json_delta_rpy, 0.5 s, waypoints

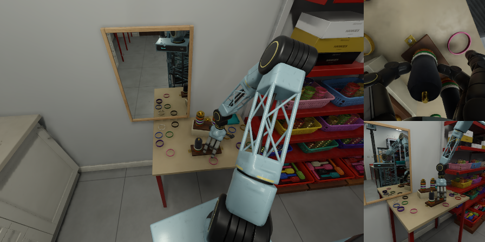R 563 -269 61, -1 2 -100, -58 82 2, 53, tips 0 -39 163, 30 95 176, 0 37 166, -30 95 176. Base. Camera 17 175 955, 66 -24 -71, -34 -94 0

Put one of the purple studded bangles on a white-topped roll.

{"arm": {"position": {"x": 0.0, "y": -0.1, "z": 14.4}, "rotation": {"roll": 0.0, "pitch": -0.1, "yaw": 0.2}, "grip": 0.41, "thumb": {"thumb_x": 0.0, "thumb_y": -5.5, "thumb_z": 6.6}, "index": {"index_x": 0.0, "index_y": 28.1, "index_z": -17.6}, "middle": {"middle_x": 0.0, "middle_y": 3.7, "middle_z": 5.4}, "ring": {"ring_x": 0.0, "ring_y": 27.5, "ring_z": -17.5}}, "base": {"forward": 0.1, "left": 0.0, "turn_left": 0.0}}
